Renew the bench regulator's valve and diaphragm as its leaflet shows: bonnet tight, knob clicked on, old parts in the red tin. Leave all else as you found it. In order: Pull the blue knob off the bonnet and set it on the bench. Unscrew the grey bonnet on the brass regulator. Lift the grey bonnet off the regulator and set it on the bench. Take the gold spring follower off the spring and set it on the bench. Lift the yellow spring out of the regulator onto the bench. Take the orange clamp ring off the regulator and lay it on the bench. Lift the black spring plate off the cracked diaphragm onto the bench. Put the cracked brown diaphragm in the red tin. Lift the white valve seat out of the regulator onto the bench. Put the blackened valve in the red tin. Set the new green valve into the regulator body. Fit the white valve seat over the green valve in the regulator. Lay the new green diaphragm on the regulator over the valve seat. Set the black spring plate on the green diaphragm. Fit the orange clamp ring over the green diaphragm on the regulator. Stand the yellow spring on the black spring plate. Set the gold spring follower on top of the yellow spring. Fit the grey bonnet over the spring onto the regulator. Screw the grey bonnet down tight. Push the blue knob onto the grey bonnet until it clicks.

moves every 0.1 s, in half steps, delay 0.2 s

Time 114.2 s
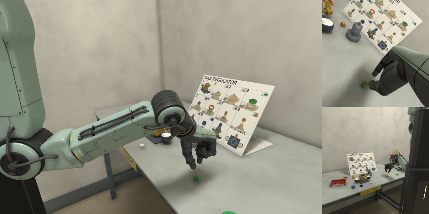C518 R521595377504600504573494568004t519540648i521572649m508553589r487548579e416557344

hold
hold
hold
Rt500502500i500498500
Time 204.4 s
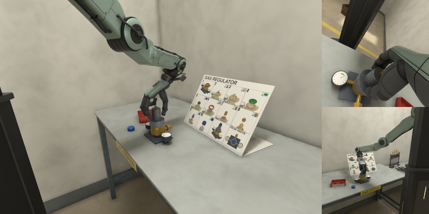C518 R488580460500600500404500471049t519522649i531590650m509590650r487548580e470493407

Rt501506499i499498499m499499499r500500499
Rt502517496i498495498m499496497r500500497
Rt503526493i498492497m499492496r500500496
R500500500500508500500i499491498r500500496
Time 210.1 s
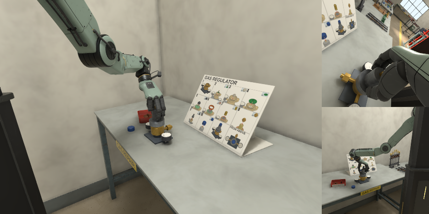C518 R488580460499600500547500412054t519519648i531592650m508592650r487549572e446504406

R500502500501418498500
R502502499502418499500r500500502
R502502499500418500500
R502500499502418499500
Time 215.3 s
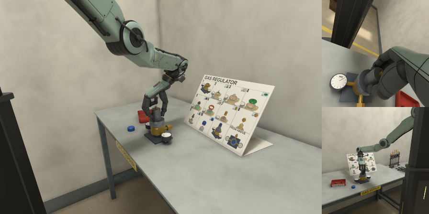C518 R488580460500600500401500489035t518528648i531582649m508582649r487549572e470496404

R498500501502580499500
R498500501502584499500
R500502500502586499500t504525494r500501499
R500502500500586500500
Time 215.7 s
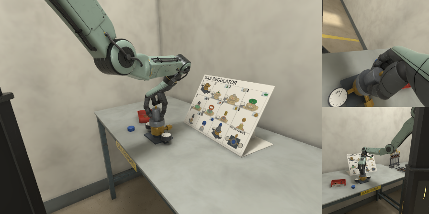C518 R488580460500600500410500543035t518527648i531582649m508582649r487550568e464509389

R498500501500584500500
R498502501502580499500
R500502500501576498500
R500500500499574498500
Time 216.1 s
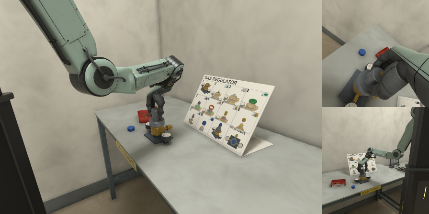C518 R488580460499600499454500589035t518527648i531582649m508581649r487551568e452519373

R498502501500568500500
R498502501502562499500t506525494
R500502500501560498500
R500502500499556498500
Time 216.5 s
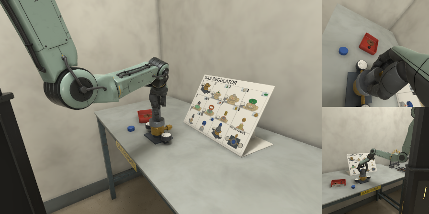C518 R488580460499600500506500600035t518527648i531582649m508582649r487551568e441524362

R498502501499554498500
R499502502499552498500
R499502502499552498500
R499502502499552498500
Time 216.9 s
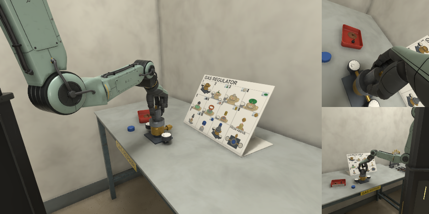C518 R489580460500600500547500588035t519528648i531582649m508582649r487551568e435525357

R499502502500554500500
R501502502500556500500
R501502502498558499500
R499502502498562499500
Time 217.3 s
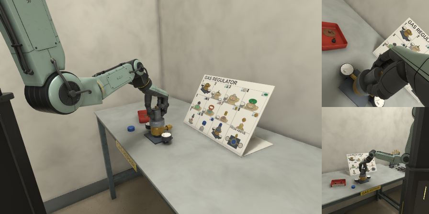C518 R489580460499600501574500567035t519528648i531582649m508582649r487551568e433526358

R499502502498568501500
R501502502498572501500
R501502502498576499500
R499502502498580499500
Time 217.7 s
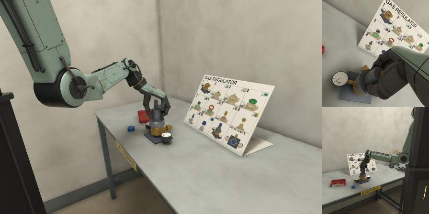C518 R488580460499600501597500525035t519528648i531582649m508582649r487551568e434524365

R501502502498582501500
R501502502498584501500
R501502502496584501500
R501502502496582501500
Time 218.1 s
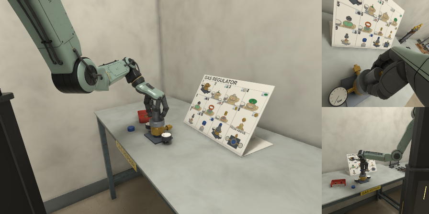C518 R488581459500600502591501459035t519528648i531582649m508581649r487551568e437519382

R501502502498580501500
R501502502498580501500
R502502501499578502500
R502502501499576502500
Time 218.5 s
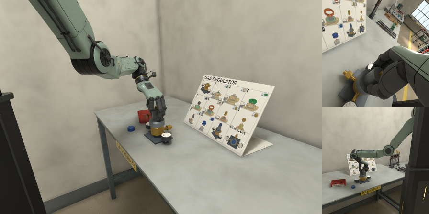C518 R488581460501600501551500414035t519528648i531582649m508582649r487551568e443509400

R502502499499562502500
R502500499499534502500
hold
hold
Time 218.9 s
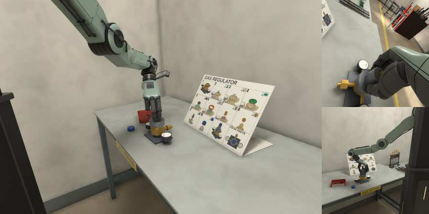C518 R488581460500600500503500400035t519528648i531582649m508582649r487551568e453495414

R500502500500498500500t505521495i498490498m500491497
Rt502509498i499496499m500496499
R502502499t499500500i501500500m500501500
R502502499500498500500t499499500i500501500
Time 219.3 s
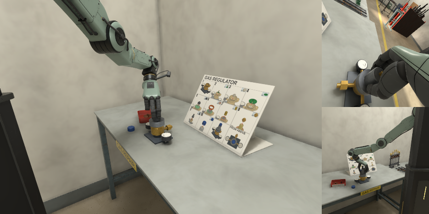C518 R488581460500600500502500400036t520528648i531583650m508582649r487551568e454494415

R502502499500490500500m500501500
R500500500500478500500t501500500i500501500m500501500
R500500500500464500500t500498500i500502500m500502500
R500500500500450500500t500495500i500506500m500507500r500499502
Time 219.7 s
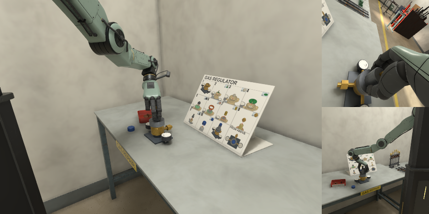C518 R488581460500600500507500400040t519525649i531584650m508584649r487551568e453495414

R499500498500434500500t500492500i499510500m500511500r500499506
R499500498499424498500t500490500i499511500m500512500r500497508
R499500498499422498500t500490500i500511500m500510500r500498508
R500500500500420500500t500490500i500511500m500510500r500499506
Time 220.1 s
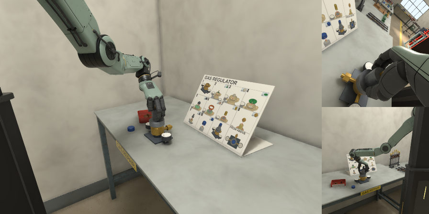C518 R488581460499600500548500412055t519519649i531592650m508593650r487550572e446504406

R500502500502418499500t500489500i500511500m500510500
R500502500501418498500t501491500i500509500m500509500
R502500499501418498500r500500501
R502500499502418499500
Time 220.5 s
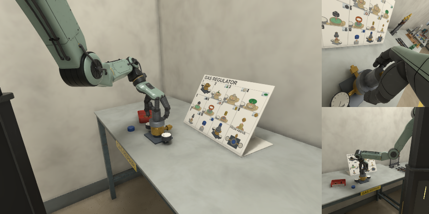C518 R488581460499600500590500456081t519506649i531607650m508606650r487548579e439516389

R500502500502422499500t500499500
R500502500502424499500
R501500502502428499500
R501500502502434501500
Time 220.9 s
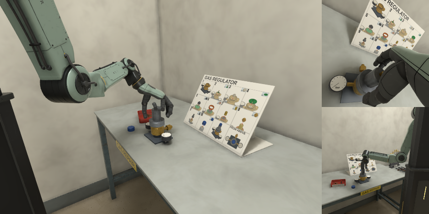C518 R488581460500600499599500515089t520502649i531610650m508610650r487548580e435523371

R500502500502440501500
R500502500502442501500
R501504502502446501500
R501506502502448499500
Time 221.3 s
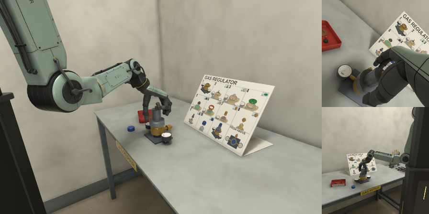C518 R488581460500600499580501561089t520502649i531610650m508610650r487548580e433525360

R501508502502448499500
R502508499501450502500
R502508499501450502500
R500510500502448499500
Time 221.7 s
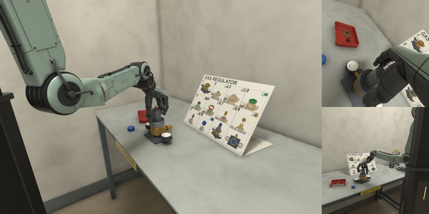C518 R488582460500600500549500587089t520502649i531610650m508610650r487548580e434526357

R500512500500446500500
R500512500500444500500
R500508500500440500500
R499510498500438500500
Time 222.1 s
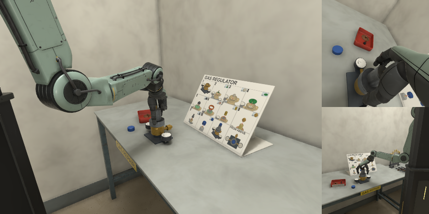C518 R488585460500600500511500599089t520502649i531610650m508610650r487548580e438525360

R502510499501434502500
R500508500499428502500
R501506502498424501500
R501508502500420500500
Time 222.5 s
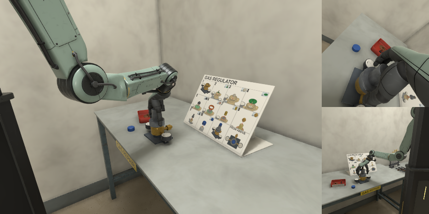C518 R488587460500600501463499593089t520502649i531610650m508610650r487548580e446522367

R500506500500418500500
R499502498498420501500
R499500498498426501500
R500500500498432499500
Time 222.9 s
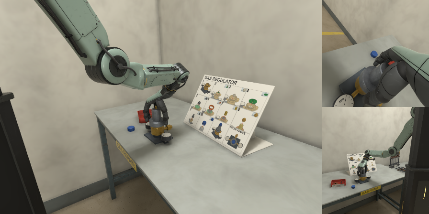C518 R488588460500600501421499561089t520502649i531610650m508610650r487548580e460514382

R500500500498438499500
R499498498498458501500
hold
hold
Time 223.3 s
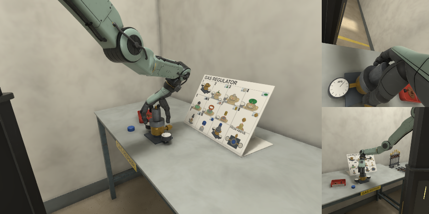C518 R488588460500600500400500509089t520502649i531610650m508610650r487548580e469501398

R499498498499500498500
hold
R500500500500500500500t500502500i500497500m500497500
Rt500506500i500494500m500494500
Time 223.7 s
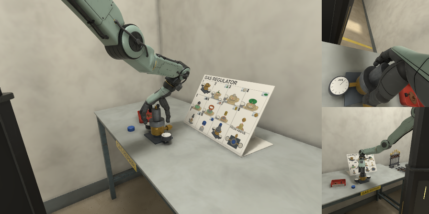C518 R488588460500600500400500505089t520502649i531610650m508610650r487548580e470499400

Rt500509500i500491500m500491500
Rt500511500i500490500m500490500
Rt500511500i500489500m500489500
Rt500502500i500499500m500499500
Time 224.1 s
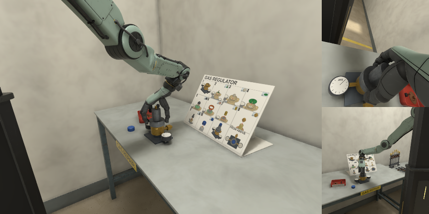C518 R488588460500600500400500506078t520507649i531604650m508604650r487548580e470499400

R500500500t502527497i499489499m500490498r500500498
Rt504550489i498477497m499479494r500500496
R500500500500502500500t506561481i497470495m499472492
R498500501500512500500r500500496
R498500501500524500500t506562479i497466493m500468491r500500497
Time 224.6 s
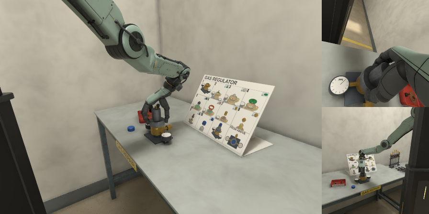C518 R488588460500600500400500506068t519512649i531599650m508599649r487548577e470498401

R498500501500540500500r500500497
R498500501500554500500t506561479m500469491r500501497
R500502500500568500500t505557482i496469494m499471492r500501497
R500502500502576499500t504551485i496473495m499475493r500501497
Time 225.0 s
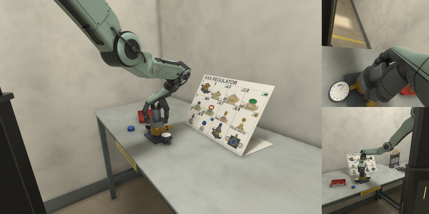C518 R488588460500600499404500528067t520512649i532598650m508598650r487549573e468504395

R498502501502580499500t504544490i497477497m500478495r500501497
R500502500502580499500t503540491i497479497m500480495
R500502500500578500500t503539492i498480497m500481496r500501498
R500502500500576500500t503538493r500502499
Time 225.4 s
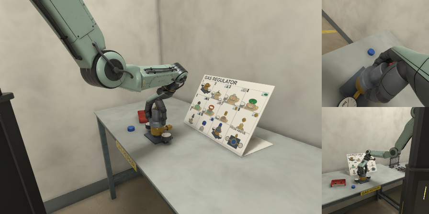C518 R488588460500600500435500576067t519512649i532598650m508598650r487550569e457516379

R500500500502572499500t503544491i498477497m500479495
R500500500502566499500t504549488i497475496m500476494
R500502500499562498500t505554485i497472495m500474493
R500500500499558498500t506557483i497471494m500473492
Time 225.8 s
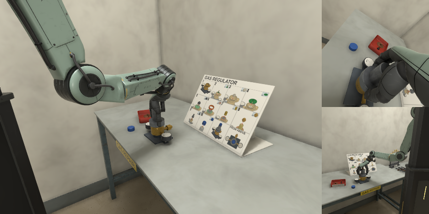C518 R488588460499600500484500599067t519512649i532598650m508598650r487552568e445523366

R500500500499554498500t506558482i497470494m500472492
R500500500500552500500t506557483
R498500501500550500500i496471494
R500502500499548498500t506554485i496472495m499474493
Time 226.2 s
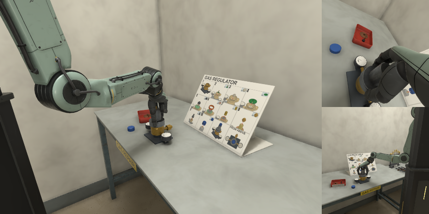C518 R489588460500600500527500596067t519512649i532598650m508598650r487552568e437525359

R500502500499546498500t505551486i497474495m499475493
R500502500500546500500t505549488i497475496m500477494
R500502500500548500500t504548488
R500502500500550500500t504547489i497476496m500478494
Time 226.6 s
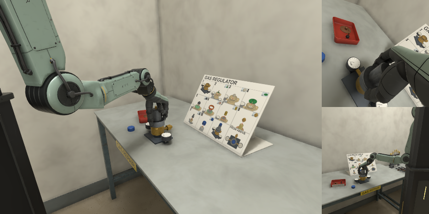C518 R488588460500600500560500580067t519512649i531598650m507598650r487552568e434526357

R501502502499550498500t504546489
R500502500498554499500
R500502500498558501500t504547489
R500502500500562500500t504548488i498475496m501477494
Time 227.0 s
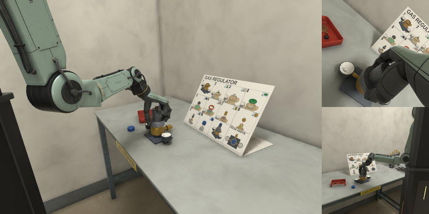C518 R488588460500600500585500552067t520512649i531598650m507598650r487552568e433525359

R500502500500568500500t504550487i498474496
R500502500498572501500
R501502502498574501500
R501502502498578501500
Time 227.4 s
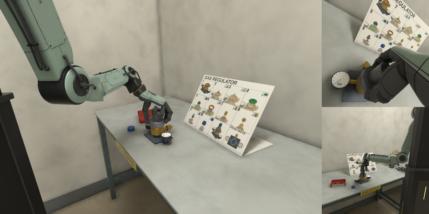C518 R488588460500600501600500506067t520512649i532598650m508598649r487552568e434523369

R501502502498578501500
R501502502498578501500t505549488i497475496
R500502500499578502500
R500502500499576502500
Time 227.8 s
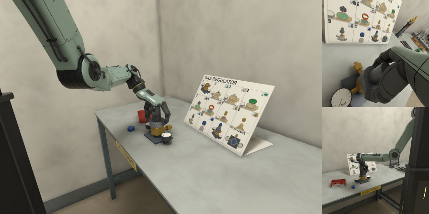C518 R488588460501600501586500450067t518512648i532598650m508598650r487552568e438517387

R500502500499570502500t508547489
R499502498499566502500
R499500498501550502500t515546490i495476496
R499500498501526502500t521544490i495477496
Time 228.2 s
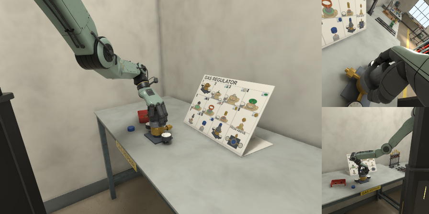C518 R488589460501600500549500413066t510513648i533598650m510599650r487552568e445505405

Rt524542492i494478497m497477495
Rt525541492i494479497
Rt524541492i494480497m497478495
R496500499501516502500t524541492
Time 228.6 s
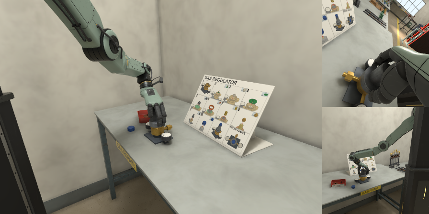C518 R489589460501600500536500407066t509513648i533597650m510599650r487552568e448499411

R496500499501532502500t523543491i495478497m497477495
R498500499500534500500t521546489i495476496m498476494
Rt520550487i496473495m499476494
R502500499501510502500t514553485i496472494m499475493
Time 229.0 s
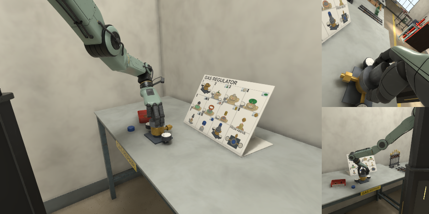C518 R488589460501600500526500403067t515512648i532599650m508598650r487552568e450496414

Rt514556483i496470494m499473492
hold
Rt508530496i497485498m500486497
Rt500501500i500501500m500500501
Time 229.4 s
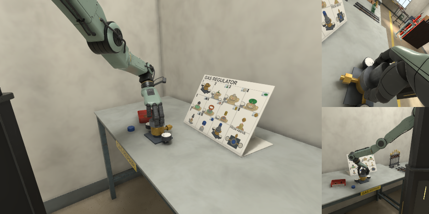C518 R488589460500600500522500403067t520512649i532598650m507598650r487552568e451494416

Rt500499500m500501500
hold
Rt501500500i499500500m500500499
Rt501500500i500501500m500501500
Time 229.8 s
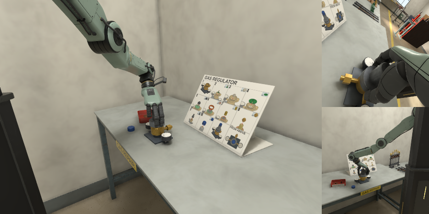C518 R488589460500600500521500402072t519509649i532600650m508600650r487552568e452493416

R501494502500496500500t501497500i500505500m500505500r500500501
R501484502500484500500t501494500i499509500m500509500r500498505
R499478498500478500500t500493500i499510500m500510500r500499506
R497474497500474500500i499508500m500508500r500499506
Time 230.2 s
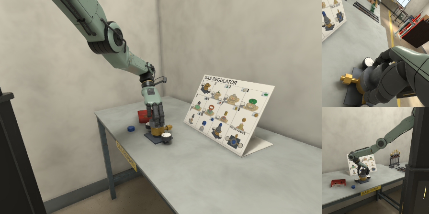C518 R488588460500600500523500403077t520507649i532603650m508603650r487552568e452494416

R499468498500466500500i500503500m500503500r500499506
R500464500500460500500i500499500m500499500r500498505
R500460500500456500500t500501500r500498504
R499454498500452500500t500501500
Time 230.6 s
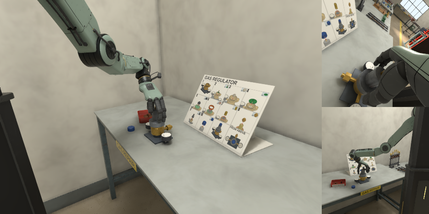C518 R488581460500600500544500410092t519501649i531612650m508612650r487550577e447503407

R499450496499446498500
R499446498499442498500
R498442501500438500500
R484450511500440500500
